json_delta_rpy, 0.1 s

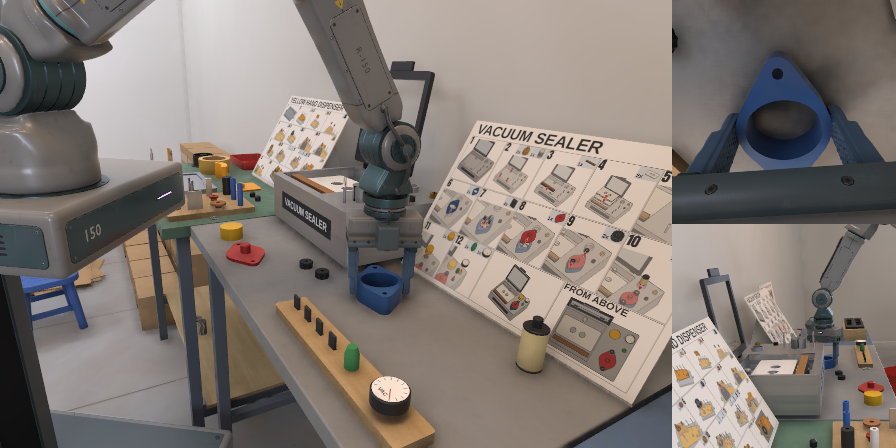R 563 54 21, 0 0 -100, 98 19 0, 74. Camera 560 -583 337, -10 94 -32, 99 12 3

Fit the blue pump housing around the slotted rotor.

{"arm": {"position": {"x": 0.3, "y": 0.3, "z": 5.9}, "grip": 0.58}}
